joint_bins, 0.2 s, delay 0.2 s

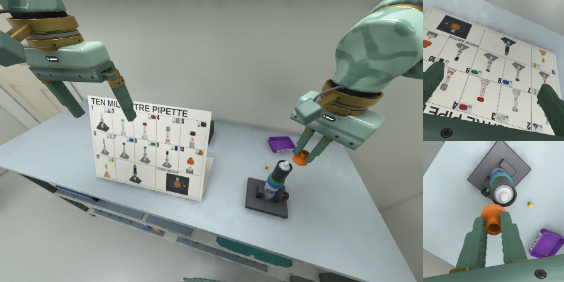R joints 124 47 -90 121 -108 117 -99, 411 -177 245, 0 0 -100, 71 70 0, 17. L joints 157 53 -119 113 164 -116 91, 413 262 320, 0 0 -100, 1 100 0, 110. Torso joints 249. Base. Camera 186 10 486, 71 7 -70, 10 -99 0

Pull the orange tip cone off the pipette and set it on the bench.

114 150 117 139 114 113 123 1 128 128 128 128 128 128 128 255 128 128 128 128
